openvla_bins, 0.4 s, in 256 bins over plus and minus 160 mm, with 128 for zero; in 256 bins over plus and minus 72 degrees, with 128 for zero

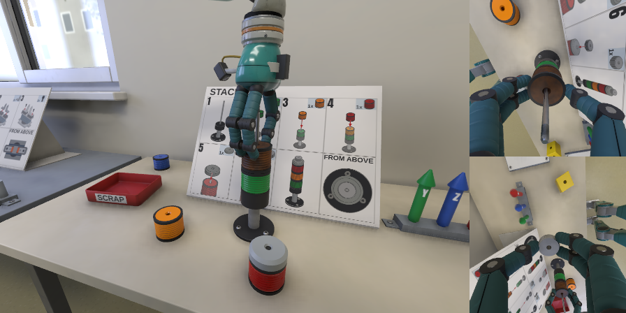R 315 -114 204, 0 95 33, -42 30 -86, 21, tips 0 -19 145, 12 18 146, -12 18 146. L 38 -20 326, 0 95 32, 58 -26 77, 43, tips 0 30 145, 12 -30 146, -12 -30 146. Base. Head 17 19. Camera 256, 0 -95 -32

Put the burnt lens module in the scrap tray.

128 128 128 128 128 128 12 128 128 128 128 128 128 128 128 128 128 79 111 128 128 128 57 128 128 128 128 128 128 128 128 128 128 128 128 128 128
